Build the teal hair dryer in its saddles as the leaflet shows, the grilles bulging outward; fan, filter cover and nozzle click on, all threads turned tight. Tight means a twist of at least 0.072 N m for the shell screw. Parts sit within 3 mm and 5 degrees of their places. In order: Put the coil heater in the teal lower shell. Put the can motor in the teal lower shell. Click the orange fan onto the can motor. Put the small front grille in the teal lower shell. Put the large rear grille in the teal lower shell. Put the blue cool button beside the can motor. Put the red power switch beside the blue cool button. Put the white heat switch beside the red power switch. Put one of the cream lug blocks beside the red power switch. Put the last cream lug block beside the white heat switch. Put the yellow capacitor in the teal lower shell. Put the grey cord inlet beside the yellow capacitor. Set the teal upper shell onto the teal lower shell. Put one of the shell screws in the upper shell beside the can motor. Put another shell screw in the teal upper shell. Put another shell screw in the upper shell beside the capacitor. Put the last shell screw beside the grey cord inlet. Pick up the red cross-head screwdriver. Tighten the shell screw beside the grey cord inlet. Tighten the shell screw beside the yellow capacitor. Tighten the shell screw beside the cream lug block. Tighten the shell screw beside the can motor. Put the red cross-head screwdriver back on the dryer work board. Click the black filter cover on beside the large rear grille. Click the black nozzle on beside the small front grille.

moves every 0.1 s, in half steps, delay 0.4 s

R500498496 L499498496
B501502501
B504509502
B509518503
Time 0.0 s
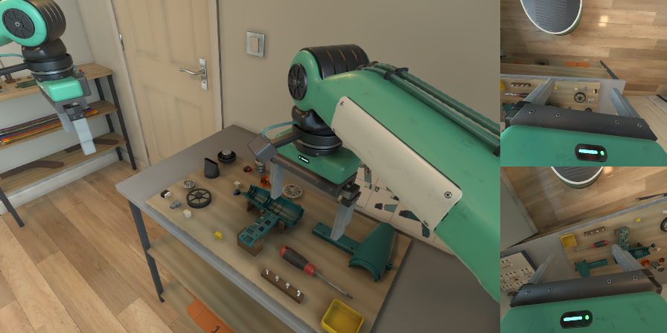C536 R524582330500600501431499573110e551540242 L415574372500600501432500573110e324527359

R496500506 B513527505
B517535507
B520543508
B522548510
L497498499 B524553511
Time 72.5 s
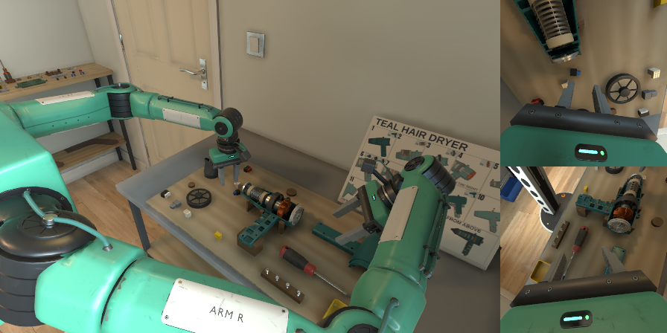C536 R555625360440580508510497599072e532594283 L487648432499600500411500455036e399593462

R535474423512462463500 L498498501500500500500
R526482445510472475500
R515486467507482485500
R505492485504492492500
hold
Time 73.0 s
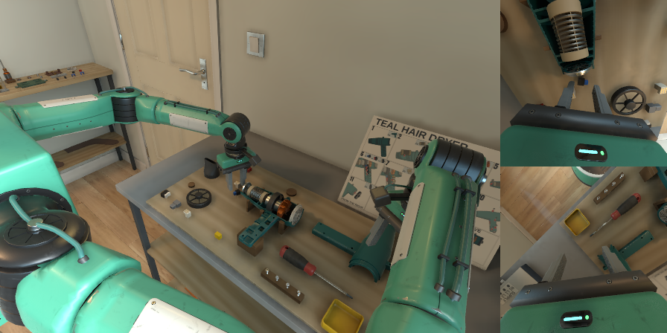C536 R569616332486599496462499593072e525583260 L492650431500600501413501451036e402594459

hold
hold
hold
L496496500
hold
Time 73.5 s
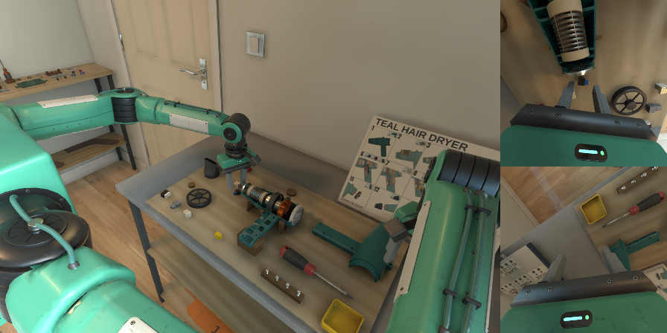C536 R573613323500600500449500586072e520581251 L492651431500600500413500451036e403594459

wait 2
L498506501
L498516501
L498524501
L498526501497500499500
L497522499
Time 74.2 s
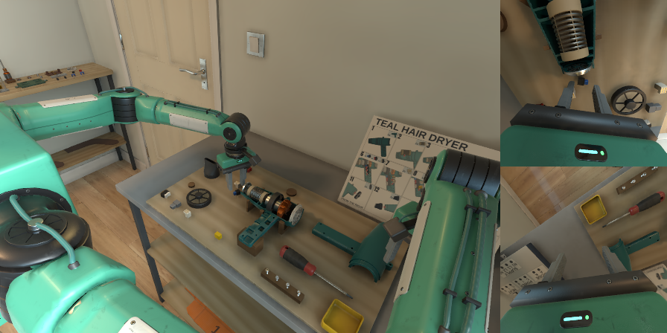C536 R573613323500600500449500586072e520581251 L492651431500600500413500451036e402594459

L497512499
hold
hold
hold
L498498501500498500483
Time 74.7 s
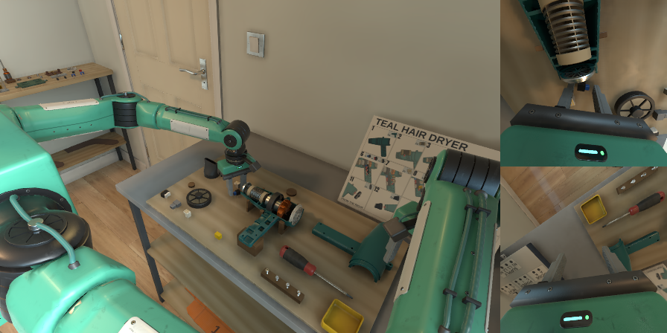C536 R573613323500600500449500586072e520581251 L492657431500600499413500451036e402598459

hold
hold
hold
hold
L496498500500502500496
hold
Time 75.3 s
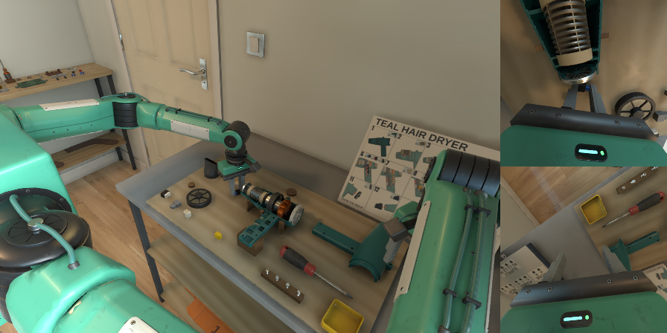C536 R573613323500600500449500586072e520581251 L492657431500600499414500450023e402598459

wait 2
L497490499
L497480499
L498474501
L498470501
L500452496500506500500
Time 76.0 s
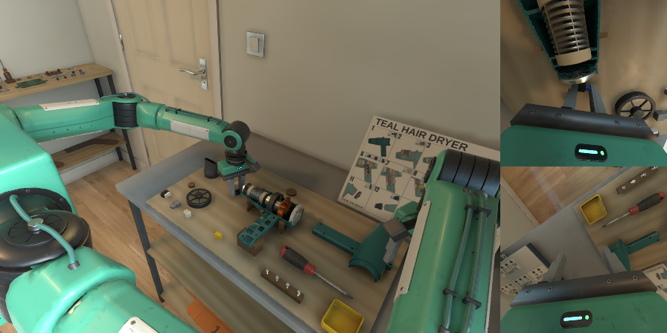C536 R573613323500600500449500586072e520581251 L492657431500600499413500451022e402598459

L504430492502512499500
L509410484502520499500e516448492
L515400471500532500500e527444481
Re503500503 L524402457500544500500e539448466
Re501502504 L534414442500554500500e549452454
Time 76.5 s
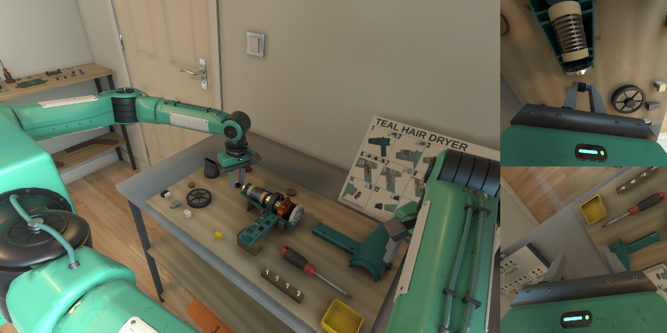C536 R573613323500600500449500586072e520581251 L492647431500600499412500453022e403595459

L542436429500562500500e555460441
Re504500505 L550458422499568498500
L549490420499568498500
L545520426501566497500
L537548439501560497500
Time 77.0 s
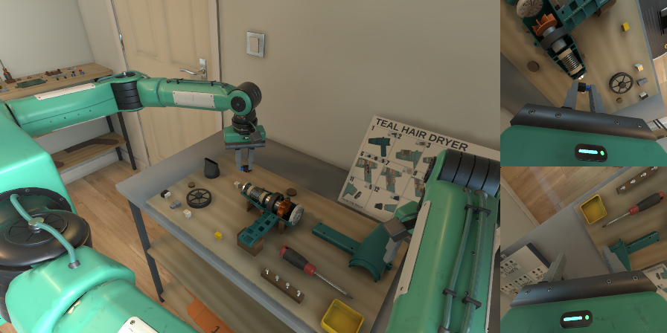C536 R573613323500600500449500586072e520581251 L499623419500600500400500492022e411580453

L526570454500550500500
L515574471499534498500e520534467
L507566485501520497500
L500546494499512498500
L497524497
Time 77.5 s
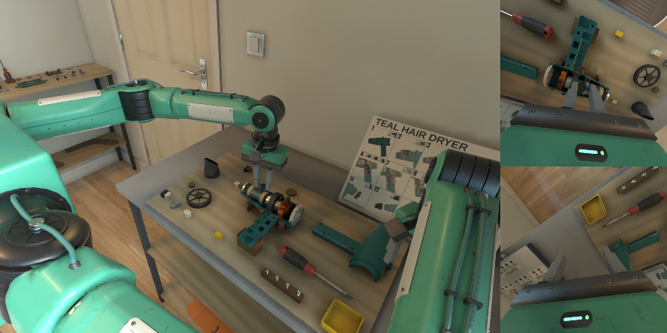C536 R573613323500600500449500586072e520581251 L512628399500600500414500551022e424580435

L497510499
hold
hold
hold
hold
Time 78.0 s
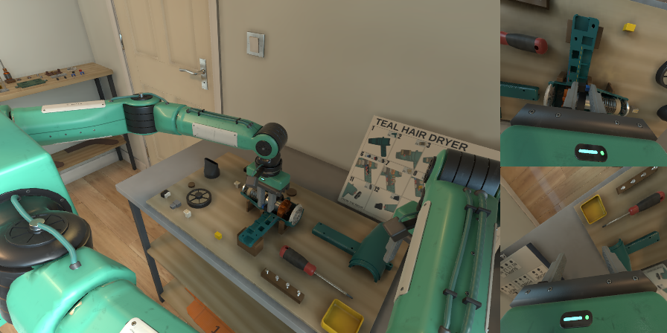C536 R573613323500600500449500586072e520582251 L514641396500600500422500563022e427588430

L496502500503500501500
L496506500503502501500
L496506500
L496506501
L496508501
L497508499
L497508499
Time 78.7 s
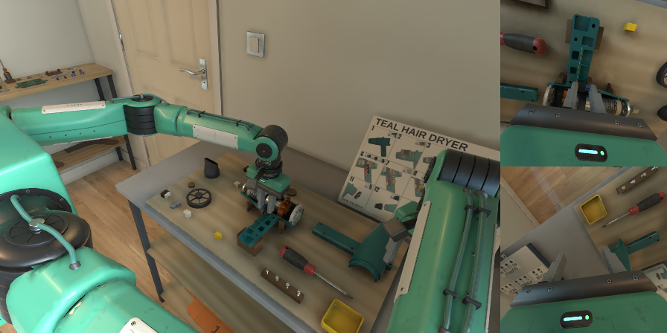C536 R573613323500600500449500586072e520582251 L514642396500600501423499563022e427588430

L496508500
L496506500
L498506501
hold
hold
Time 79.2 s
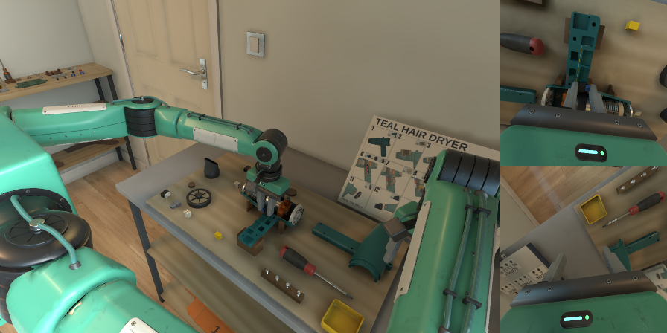C536 R573613323500600500449500586072e520582251 L514645396500600501423499563022e427590430

hold
L497502499500500500510
L496502500500500500506
hold
L496498501
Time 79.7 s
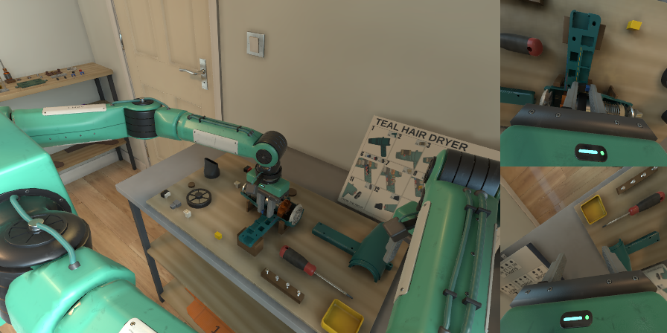C536 R573613323500600500449500586072e520582251 L514646396500600501423499563022e427590430

L496492501
L498480501
L498472501
L496472501
L493468511
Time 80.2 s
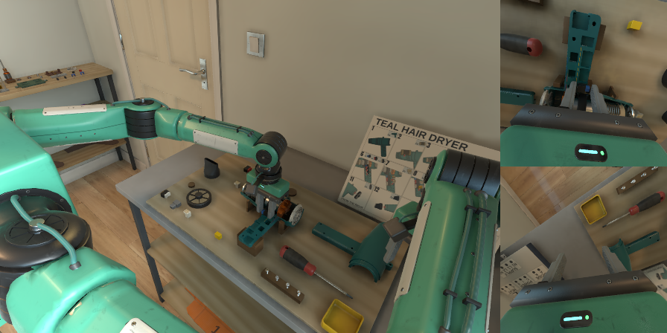C536 R573613323500600500449500586072e520582251 L514647396499600501423499563028e427590430

L491458527
L489452549500498500500e486468525
L482454573
L479466591
L475482605500498500500
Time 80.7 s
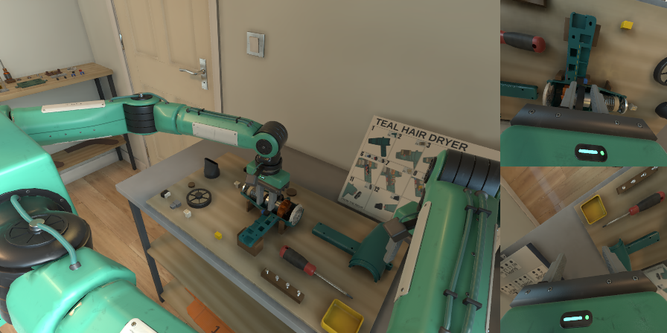C536 R573613323500600500449500586072e520582251 L514639398499600501423499563028e426587431

L475496610
L476506612
L475516610500498500500
L474522608e469508531
Re501496504 L474532606e476510526
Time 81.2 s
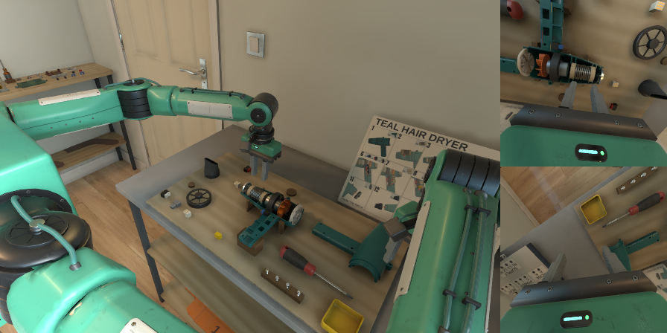C536 R573613323500600500449500586072e520582251 L509630422500600501422499562028e419582443

L475544599
L480554582500498500500
L485554563
L488550541
L491538521
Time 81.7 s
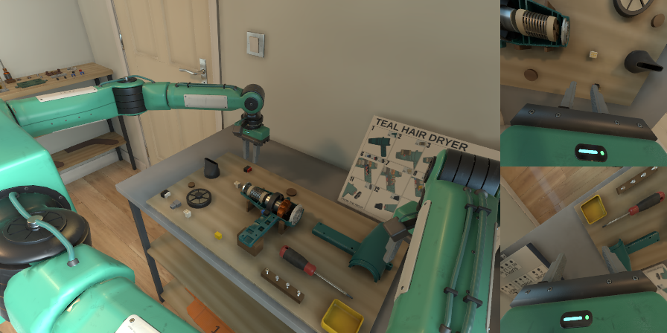C536 R573613323500600500449500586072e520580251 L503637452499600500421499561028e410584453

L495522508
hold
hold
hold
hold
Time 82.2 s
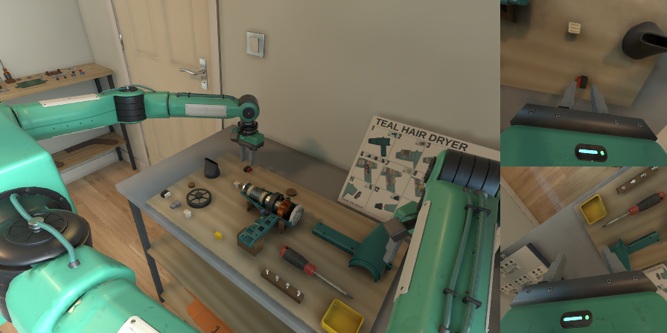C536 R573613323500600500449500586072e520581251 L500651465499600500421500561028e407592455

L497498499500500500513
hold
hold
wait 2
L497506499
L497514499501500497500
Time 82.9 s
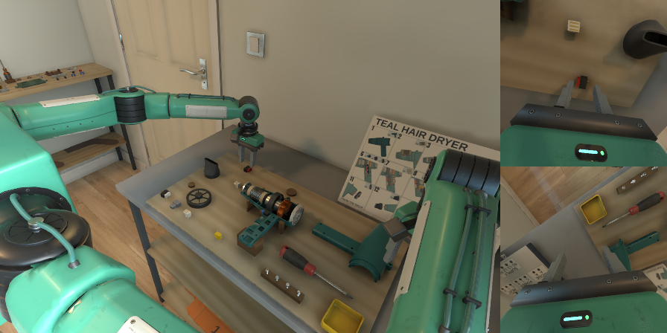C536 R573613323500600500449500586072e520581251 L500651465499600500421499561041e407592455

L497522499
L498524501
L498518501
L497510499
hold
hold
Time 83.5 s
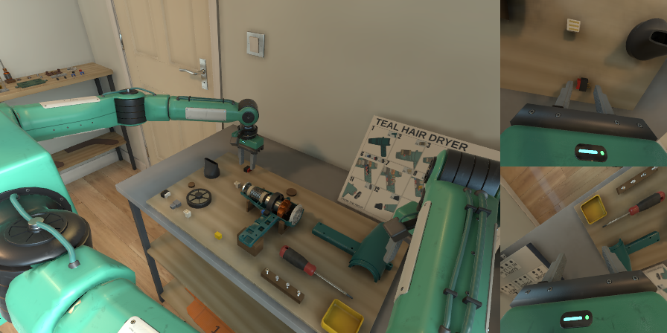C536 R573613323500600500449500586072e520581251 L500654465500600500421500561041e407594455

hold
L496498500500500500484
hold
hold
hold
hold
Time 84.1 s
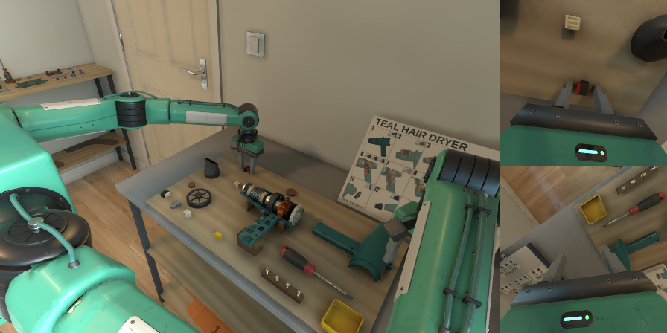C536 R573613323500600500449500586072e520581251 L501657465500600501421500561041e407596454

L497498499499500498496
hold
hold
L497488499
L497480499
L497478499500502500500e509482496
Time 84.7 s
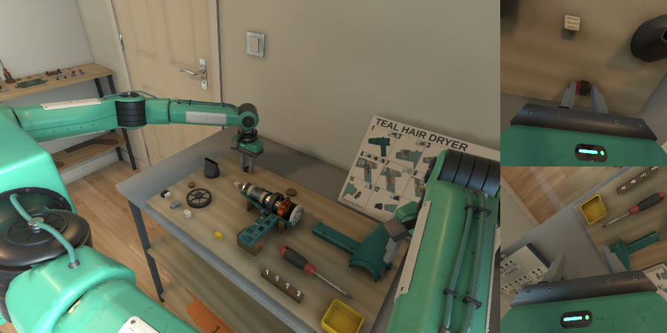C536 R573613323500600500449500586072e520581251 L500657465501600500421500561028e407596455

L498478494500508500500e505486496
L499468485500520500500e505488496
L499462475500532500500e507482497
L502458461500546500500
L505458451500556500500
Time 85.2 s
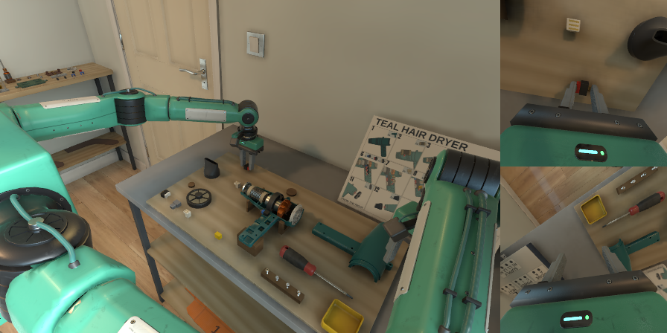C536 R573613323500600500449500586072e520581251 L501654465501600500422500562028e407594455

L506462447500562500500
L505470445500566500500
L504476443500568500500e516486485
L505480445500568500500e522486483
Re504502505 L505482445500566500500e521490482
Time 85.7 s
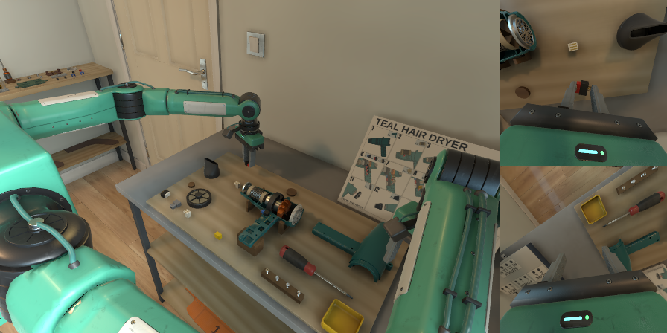C536 R573613323500600500449500586072e520581251 L502643454501600500459500591028e408588455

L505484445500566500500
L505482445500568500500
L505488445500568500500
L505486445500566500500
L505488445500566500500e519490478
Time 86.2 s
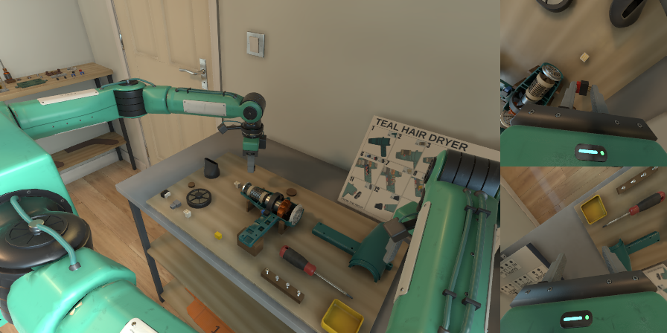C536 R573613323500600500449500586072e520582251 L504638440500600501516499599028e411585453

Re504502505 L505488445500566500500
L505490445500566500500
L505492445500568500500
L505496445500568500500
L506494447499566498500
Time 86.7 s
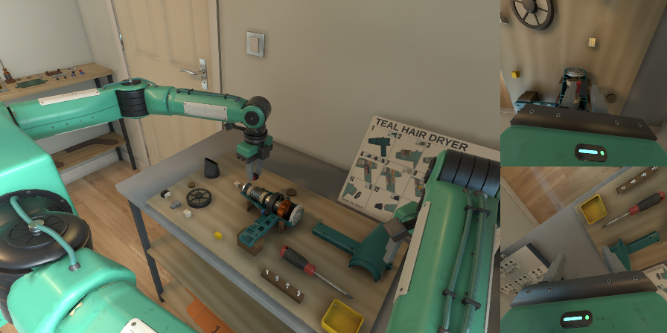C536 R573613323500600500449500586072e520582251 L506636424500600501573499568028e415583448

L505498445499566498500
L505500445500568500500
L505504445500568500500
L504510447500564500500e522506466
L504516449499562498500e518504470
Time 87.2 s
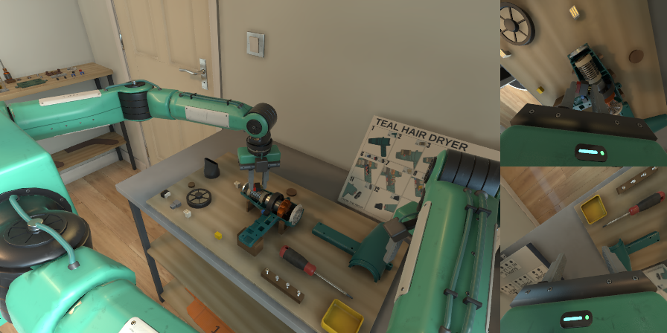C536 R573613323500600500449500586072e520581251 L508634409500600501599500510028e420582442

L503520456499552498500
L501522470500538500500
L499518481500524500500
L498512490500512500500
L497506497
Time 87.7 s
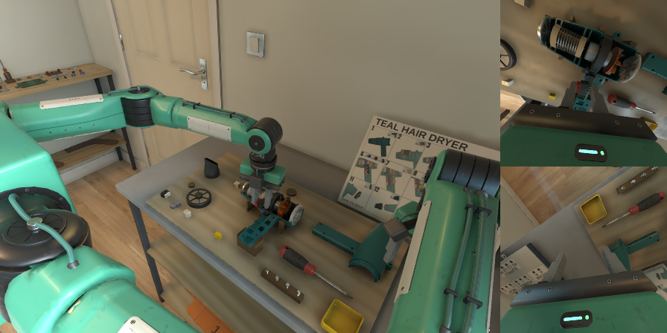C536 R573613323500600500449500586072e520581251 L510638394500600501587500450028e425584434

hold
hold
hold
L497500499
L498502501499500498500
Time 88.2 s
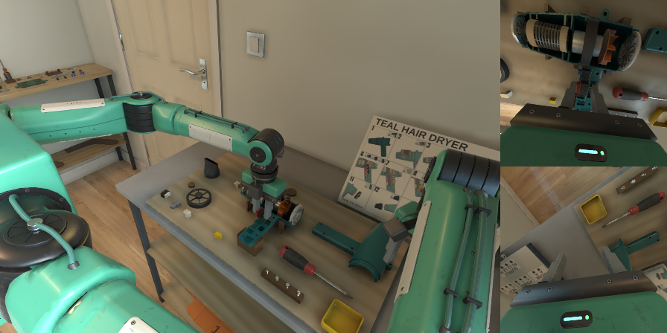C536 R573613323500600500449500586072e520581251 L511642391500600501578501437028e426586431

L498506501
L498508501
L498508501
L497506499
L496506500
L496506500
L498506501
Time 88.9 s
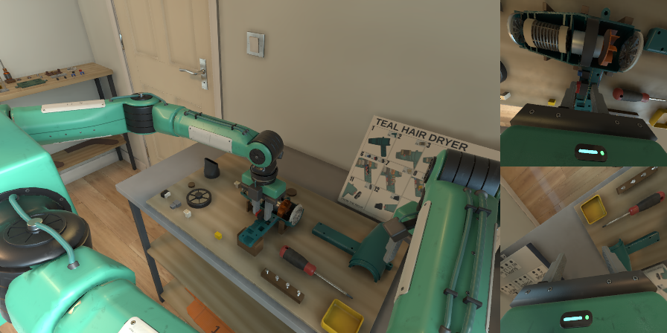C536 R573613323500600500449500586072e520581251 L511644391501600500578500437028e426587431

L498508501
hold
L496500500
hold
hold
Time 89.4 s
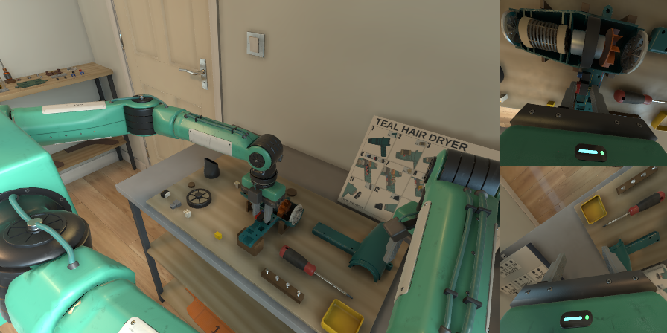C536 R573613323500600500449500586072e520581251 L511646391501600500578500437028e426589431

hold
hold
L497500499500498500510
L497500499500498500506
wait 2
L498492501
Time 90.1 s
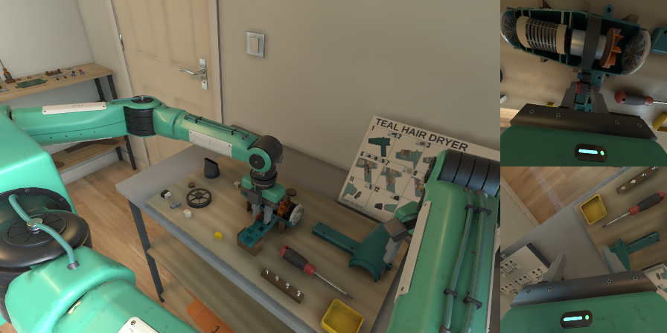C536 R573613323500600500449500586072e520581251 L511647391501600500578500437029e426589431

L498482501
L494476500
L490478502
L480478510
L462476518e481488535
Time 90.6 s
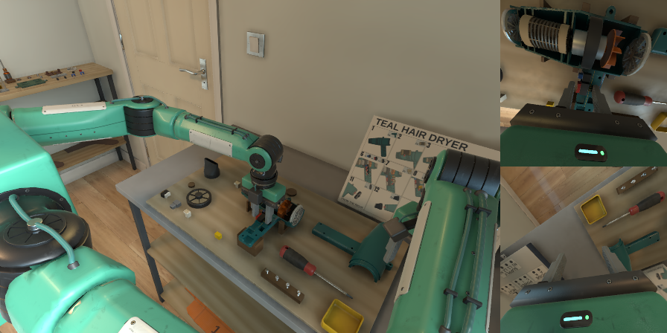C536 R573613323500600500449500586072e520581251 L511646391500600500578500438034e426589431

L441478526500498500500e463488556
L421482534500496500500e453490569
L408488541498494501500
L403494543498494501500
L401502544501494502500
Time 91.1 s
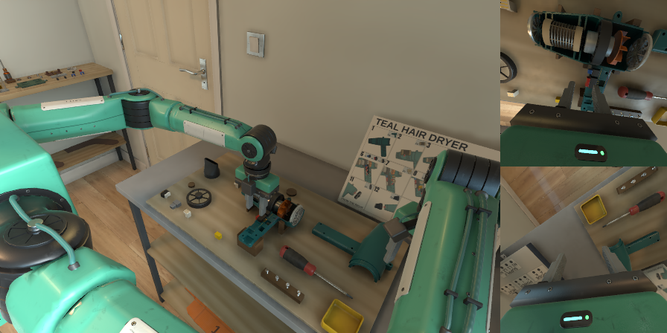C536 R573613323500600500449500586072e520581251 L505640394501600501579500438034e423586436

L399506544501496502500
L399508544499496503500e423506561
L399510544499494503500e420506555
L401514544498494501500e413504554
L401518544498496501500e409508549
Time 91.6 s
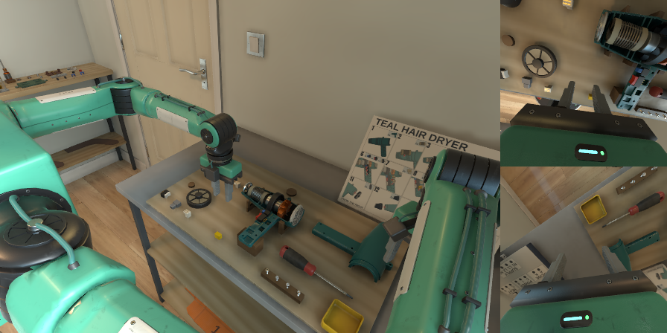C536 R573613323500600500449500586072e520582251 L480639406501600501582500442034e406586457

L401518544501496502500
L401524544501494502500
L410526540
L423526533499496503500
L441524526
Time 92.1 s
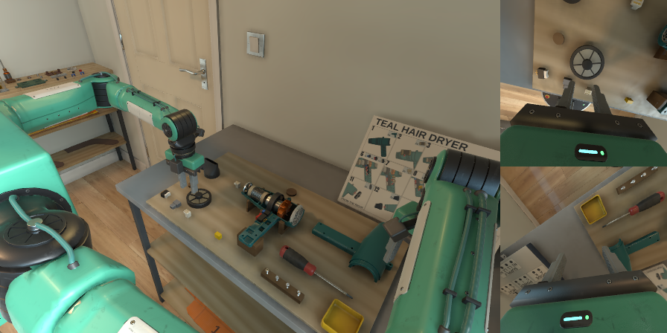C536 R573613323500600500449500586072e520581251 L453643418501600500584499446034e381587474

L461518517500498500500
L478510508
L489504504
hold
hold
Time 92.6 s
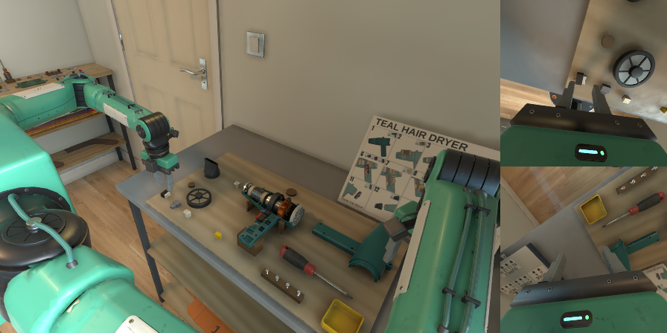C536 R573613323500600500449500586072e520581251 L433650427500600500586500449034e358591481

L500506500501500502507
L503516501501502502500
L503524503
L501528504500502500500
L499522503
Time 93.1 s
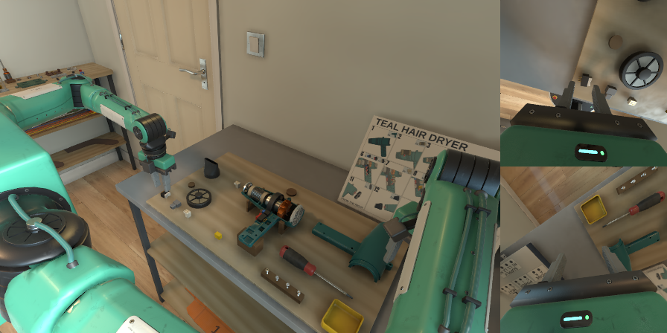C536 R573613323500600500449500586072e520581251 L431651428500600500586500450034e355592482

L498512501
hold
hold
hold
L497498499499500498484
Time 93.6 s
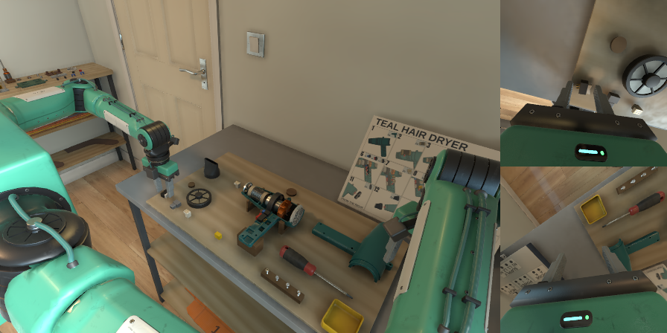C536 R573613323500600500449500586072e520581251 L432657429499600500586501448041e356595481

hold
hold
hold
hold
L498498501500500500496
hold
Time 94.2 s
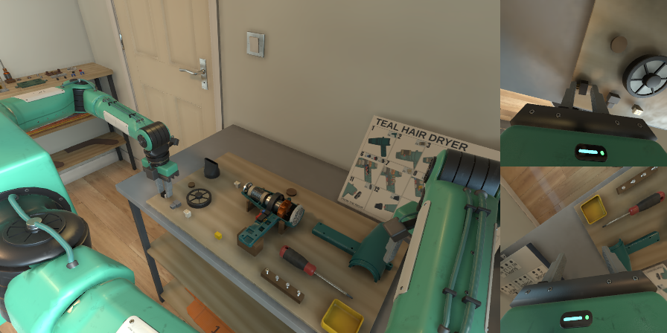C536 R573613323500600500449500586072e520581251 L432658429500600500586500448028e355595481

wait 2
L497490499
L497482499
L499482498500498500500
L505484496500492500500
L515480490500480500500
L526476484500468500500e540488492
L540474474500452500500
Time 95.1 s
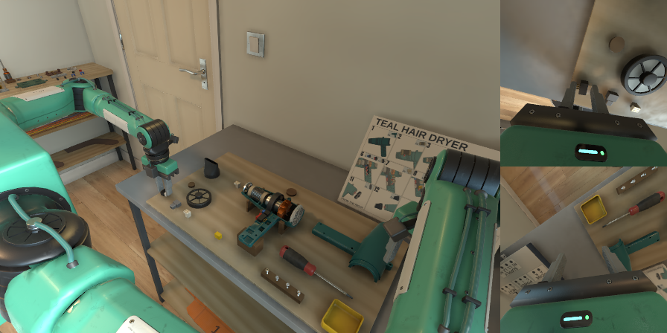C536 R573613323500600500449500586072e520581251 L432655429500600500586500448028e355594481

L548476469500440500500
L554480467500434500500
L558484466502432499500
L557486464502430499500
L557486464500430500500e563498474
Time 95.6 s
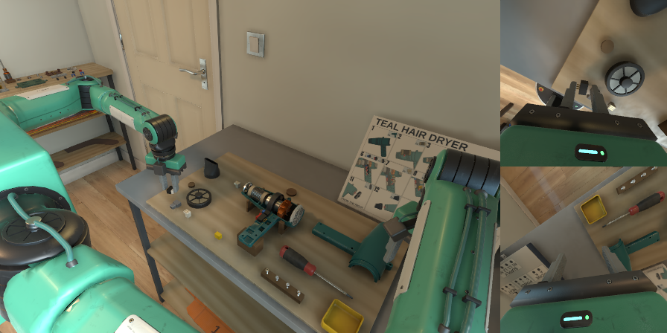C536 R573613323500600500449500586072e520581251 L440649424500600500597500478028e363592480

L555486464500430500500
L556486466500430500500
L558488466499430498500
L557490464499430498500
L557490464500430500500
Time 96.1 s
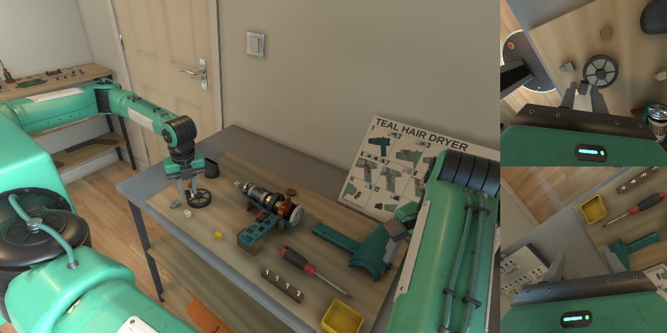C536 R573613323500600500449500586072e520581251 L456646415500600500591500542028e382593473

L558488466500432500500e557498457
L558488466502432499500e554494456
L555490464501430497500e551496455
L555492464499430498500e549498454
L558490466499430498500
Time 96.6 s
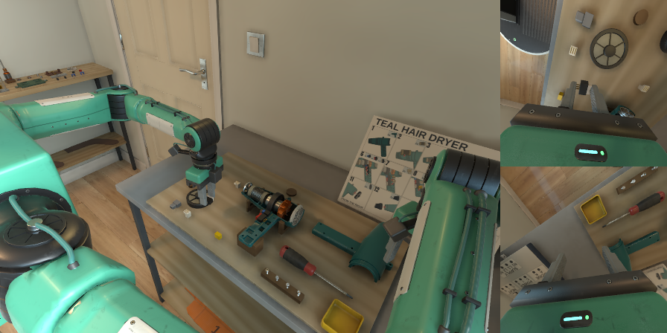C536 R573613323500600500449500586072e520581251 L473643405500600500544500590028e398594463

L557490464500430500500
L555494464500430500500
L556496466499432498500
L552498468499436498500
L541504474501448497500
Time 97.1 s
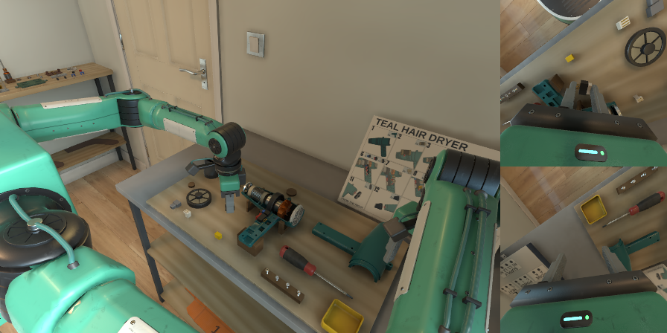C536 R573613323500600500449500586072e520581251 L491640394500600500472500596028e415592447

L531508480501460497500
L519506489499474498500e514498475
L507504495499488498500
L499502498
L497500499500500500500
